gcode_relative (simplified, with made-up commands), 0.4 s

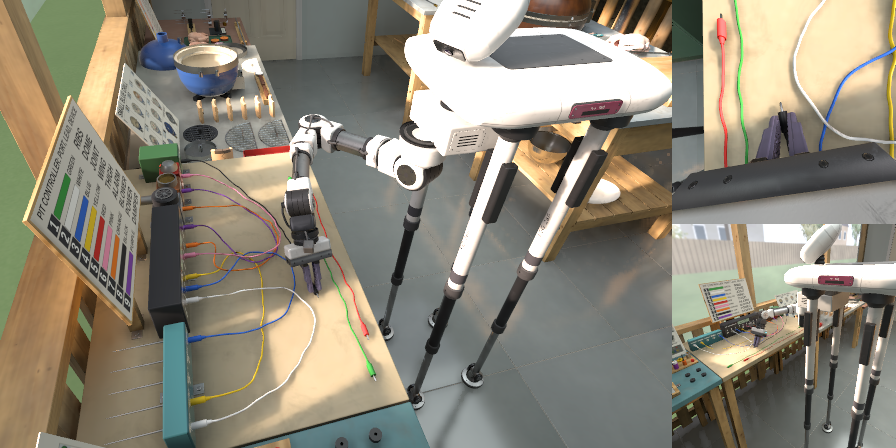R 569 162 17, -5 50 -86, 99 11 0, 11. Base. Camera 766 849 882, -25 -70 -67, -96 29 5

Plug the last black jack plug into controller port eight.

G91 G1 X4.5 Y-3.7 Z21.6 A0.1 B0.0 C-1.4 S0.0
